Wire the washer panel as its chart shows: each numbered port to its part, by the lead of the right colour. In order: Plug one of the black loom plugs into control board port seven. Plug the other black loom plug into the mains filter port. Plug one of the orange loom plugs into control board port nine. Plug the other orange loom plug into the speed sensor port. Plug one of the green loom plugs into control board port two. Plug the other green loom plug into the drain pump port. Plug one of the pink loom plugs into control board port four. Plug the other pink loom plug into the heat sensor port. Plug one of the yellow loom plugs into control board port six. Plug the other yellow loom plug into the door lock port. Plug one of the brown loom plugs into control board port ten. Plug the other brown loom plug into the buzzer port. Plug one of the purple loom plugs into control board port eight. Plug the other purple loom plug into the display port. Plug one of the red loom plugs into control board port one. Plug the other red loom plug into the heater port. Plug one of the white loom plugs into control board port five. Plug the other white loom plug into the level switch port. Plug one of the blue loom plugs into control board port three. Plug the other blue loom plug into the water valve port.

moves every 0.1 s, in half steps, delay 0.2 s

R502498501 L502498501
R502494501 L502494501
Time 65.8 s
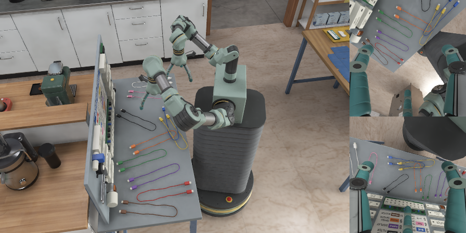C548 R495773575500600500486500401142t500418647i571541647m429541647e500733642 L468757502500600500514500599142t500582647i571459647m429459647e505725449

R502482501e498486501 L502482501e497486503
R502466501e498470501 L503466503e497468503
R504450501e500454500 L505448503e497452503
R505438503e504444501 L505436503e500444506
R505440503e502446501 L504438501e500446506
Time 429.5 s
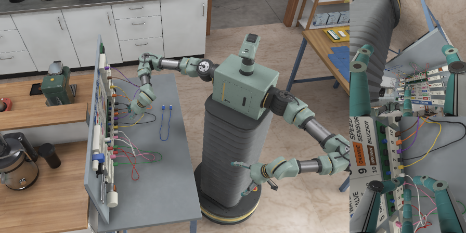C548 R425819544451582529566556451023t500483646i518511646m482510646e450763598 L572804425459585533479527406142t500582647i571459647m429459647e665751417

R557558593507540504500
R561558590509542503500
R562560588509542503500
R563560585509542503500
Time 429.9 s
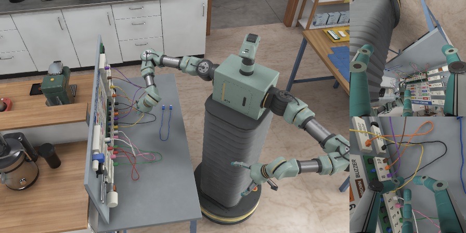C548 R435830561458580543551560438023t500483646i518511646m482510646e452763603 L572804425459585533479527406142t500582647i571459647m429459647e665751417

R565560585509542502500
R564560581509542502500
R563560577509544502500
R559558570508544500500
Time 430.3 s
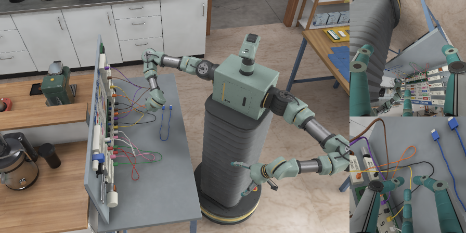C548 R447841577470576558532565431023t500483646i518511646m482510646e453764605 L572804425459585533479527406142t500582647i571459647m429459647e665751416

R555556565508544500500
R549556558506544498500
R545556553504542499500
R537556545502532499500
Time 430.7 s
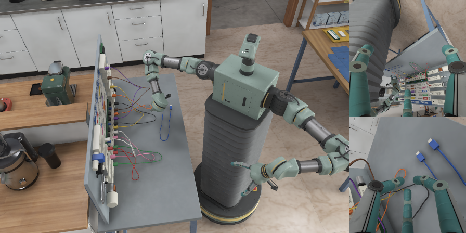C548 R457852590487572568512569429023t500483646i518511646m482510646e454768605 L572804425459585533479527406142t500582647i571459647m429459647e665751416

R528552538502522499500
R515534523
R507516510
hold
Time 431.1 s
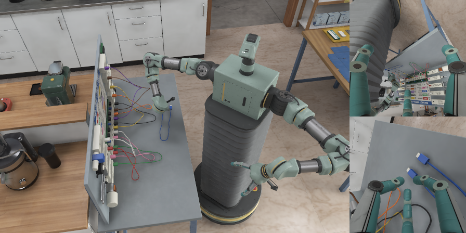C548 R464862598500571571499571429023t500483646i518511646m482510646e455771605 L572804425459585533479527406142t500582647i571459647m429459647e665751416

hold
hold
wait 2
R500502515t500493500i503501500m497502500
R500508527
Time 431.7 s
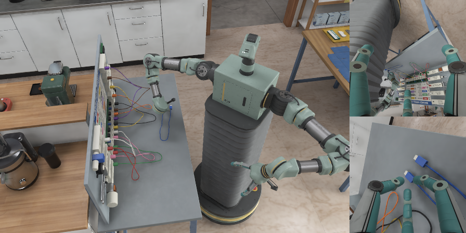C548 R464863598501571571499571429023t500483646i518511646m482510646e455771605 L572804425459585533479527406142t500582647i571459647m429459647e665751416

R498516536
R499522530499500498500
R499526519
R502528508
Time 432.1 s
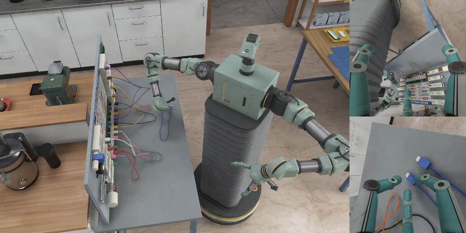C548 R464865603501571571499571429032t500476646i521512646m479512646e455770606 L572804425459585533479527406142t500582647i571459647m429459647e665751416

R502524501
R502518499
R501508502
hold
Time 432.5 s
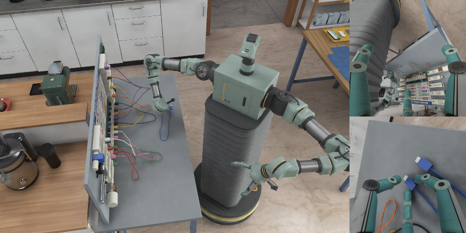C548 R464870604502571571499571429032t500476646i521512646m479512646e455773605 L572804425459585533479527406142t500582647i571459647m429459647e665751416

Ri500502501m500502501
Ri500503501m500503501
hold
Rt500503500i497501501m503501501
R501502504t500511501i490496501m510497501
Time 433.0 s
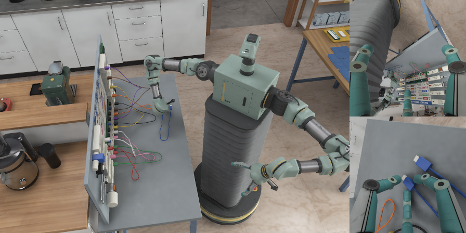C548 R464871604501571570499570429031t500476646i521510646m479510646e455774605 L572804425459585533479527406142t500582647i571459647m429459647e665751416

R501504504m510496501
Rt500506500i495499500m505498500
R502504501t500505496i490497494m509497495
Rt500511492i481492487m518492488
Rt500516489i474488482m525489482
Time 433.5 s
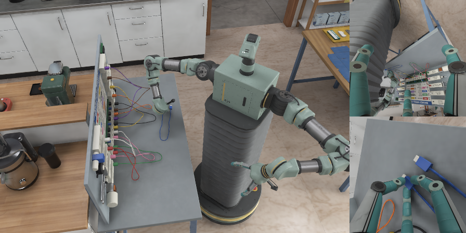C548 R464871604501571570499570429015t500486647i515506647m485506647e455774605 L572804425459585533479527406142t500582647i571459647m429459647e665751416

R501500502t500517489i470487478m530487478
Ri468487475m532487476
Rm532488476
hold
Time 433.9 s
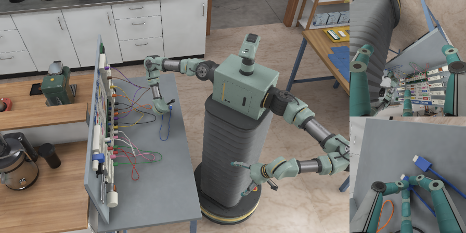C548 R464872604502571571499571429006t500495640i514503645m486503644e455774605 L572804425459585533479527406142t500582647i571459647m429459647e665751416

hold
Ri468488475
R498482499501500502500
R493452496504500505500
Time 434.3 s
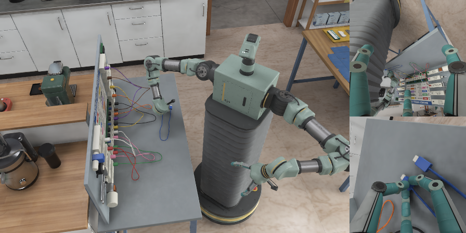C548 R464872604501571571499571429006t500495640i514502644m486502644e455774605 L572804425459585533479527406142t500582647i571459647m429459647e665751416

R486428488507492508500t500511493i467489475m532489476
R483424480509478510500
R483434472509464510500m532490476
R484448467509456510500t500510494m533490476
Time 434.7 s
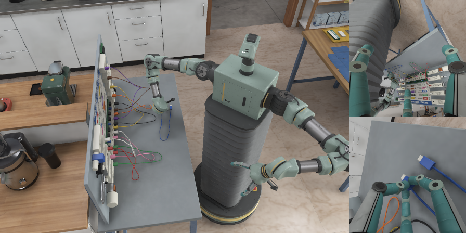C548 R462864603497569572499572431006t500495640i513502644m486502644e455770606 L571804425459585533479527406142t500582647i571459647m429459647e665751416

R483460463507454508500t500506496
R479468458506454505500t500503498i470492478m530493479
R473472452505454503500t500501499
R467474445505454503500i471496480
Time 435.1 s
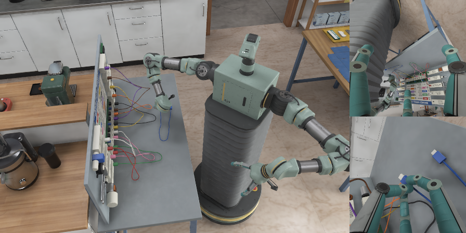C548 R458855597475565572512576436005t500505635i513496643m487497643e454771605 L572804425459585533479527406142t500582647i571459647m429459647e665751416

R460476437502452501500t500501501i477501488m527490480
R454480430502454501500t500497506i482501491m521493486
R466486450501468502500t500480517i506515511m495507507
R484492476501484502500t500479516i508509508
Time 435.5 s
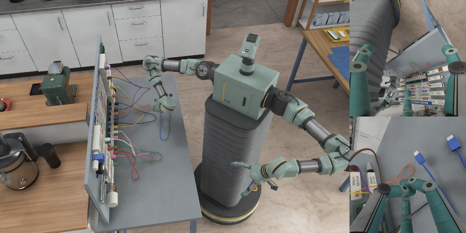C548 R451850586454563563530577444000t500510630i503491638m496499640e453774602 L572804425459585533479527406142t500582647i571459647m429459647e665751416

R497496497
Ri502505502m499504501
Rm502502499
Ri498503500m502501500
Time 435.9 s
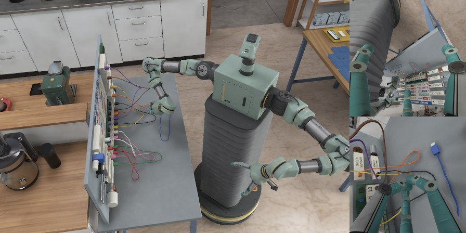C548 R447849581448563558535578448004t500495644i513499647m489503647e453775601 L572804425459585533479527406142t500582647i571459647m429459647e665751416

Ri497504500
R503498503500502500500t500497500i500505499m498503500
R508498514499510498500t500488500i508508499m491506499
R516498526499520496500t500487500i511507500m488507500
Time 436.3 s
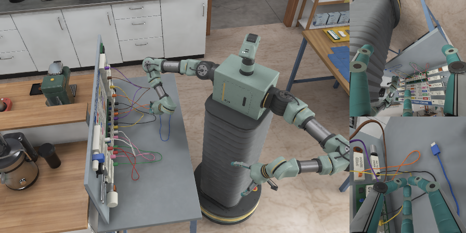C548 R447849581448563558535578448005t500489646i510504647m491505647e453775601 L572804425459585533479527406142t500582647i571459647m429459647e665751416

R523502535496532493500
R529510539495538491500
R531518541495542491500m498501500
R532526543495544491500
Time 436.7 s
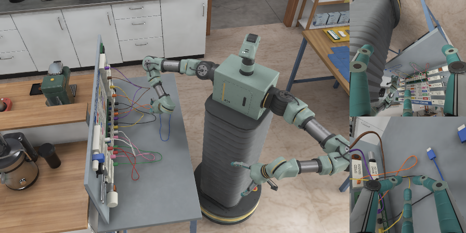C548 R450850585458565563530576442030t500477646i519511647m480511647e454772603 L572804425459585533479527406142t500582647i571459647m429459647e665751416

R529534541493544492500
R524540539493542492500
R519548534494532493500
R512546526494522495500
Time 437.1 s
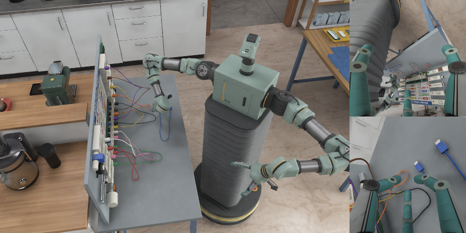C548 R456855593479569570517573433032t500476646i520512647m479512647e454770605 L572804425459585533479527406142t500582647i571459647m429459647e665751416

R507532515
hold
hold
hold
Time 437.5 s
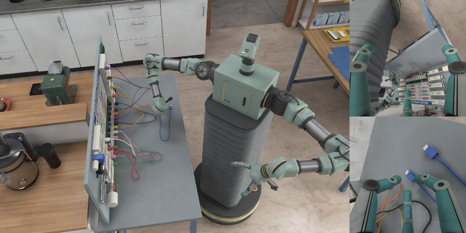C548 R458863597490571570510571430032t500476646i520512647m479512647e455772605 L572804425459585533479527406142t500582647i571459647m429459647e665751416

R498502515500502500500
R496510528
R494518535
R497524530
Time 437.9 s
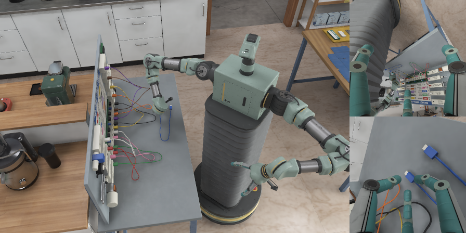C548 R458864599491571570509571430032t500476646i520512647m479512647e455771606 L572804425459585533479527406142t500582647i571459647m429459647e665751416

R498528520
R500530508500500500500
R501524502
R502518499
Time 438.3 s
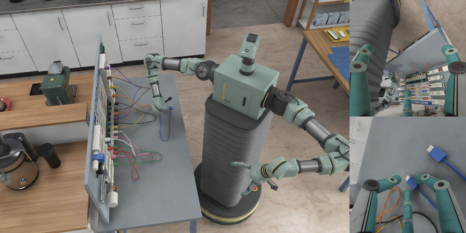C548 R457869603491571570509571430032t500476646i520512647m479512647e455773606 L572804425459585533479527406142t500582647i571459647m429459647e665751416

hold
hold
Ri501503500m500503500
Ri501504500m500503501
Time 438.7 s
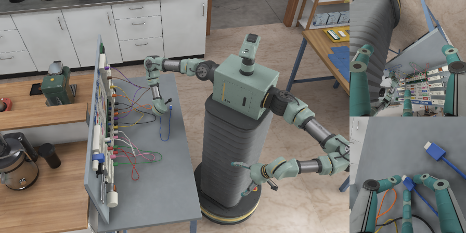C548 R457871603491571570509571430031t500476646i520510646m479510646e455775605 L572804425459585533479527406142t500582647i571459647m429459647e665751416

Rm500504501
Rt500504500i497501501m503501501
R501502502t500512500i491497501m510497501
Ri490496501m510496501
R499504502t500504500i497500500m504500500
R501504502t500504497i491497495m509497495
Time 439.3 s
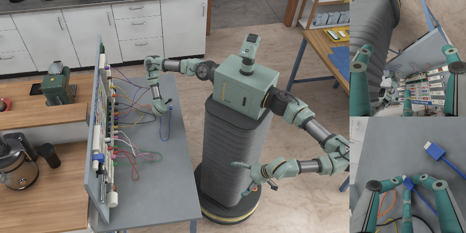C548 R457871603491571570509571430016t500485647i515507647m485507647e455775605 L572804425459585533479527406142t500582647i571459647m429459647e665751416

Rt500511492i481492487m519492487
Rt500519487i472487479m528487479
Rt500519487i469486476m531486476
R501498502t500514491i469487477m531487476
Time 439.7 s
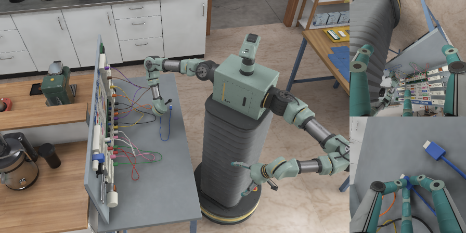C548 R457872603491571570509571430008t500494641i514503644m486503645e455775604 L572804425459585533479527406142t500582647i571459647m429459647e665751416

Rt500512492i469488477m531488476
Rt500512493
Rm532489476
R500494500t500511493
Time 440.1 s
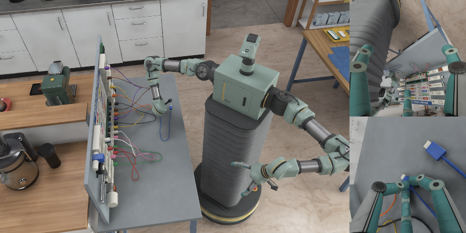C548 R457872603491570570509571430006t500495640i514503644m486502644e455775605 L572804425459585533479527406142t500582647i571459647m429459647e665751416

R495470497
R491442490500498500500
R485424479501486502500i468489477
R486422469501474502500
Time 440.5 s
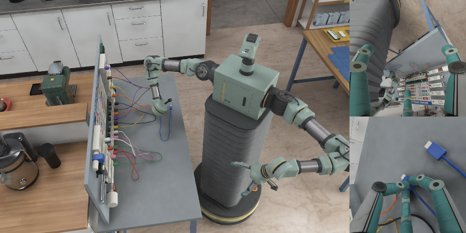C548 R456868602491571570509571430006t500496640i514503644m486502644e455772606 L571804425459585533479527406142t500582647i571459647m429459647e665751416

R488434460503462503500
R487448456504458505500
R485460450504456505500t500510494i467490476m533490475
R482466447502458508500
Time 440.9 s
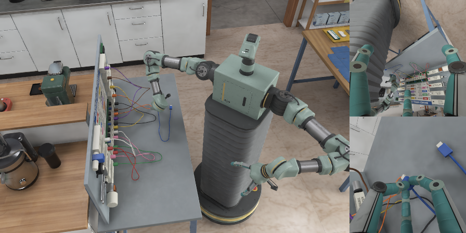C548 R453856595476570568522572434006t500496640i514503644m486502644e455768607 L572804425459585533479527406142t500582647i571459647m429459647e665751416

R478470440500458508500
R472474435499458511500
R466476429499458511500
R460478422499458511500t500509495
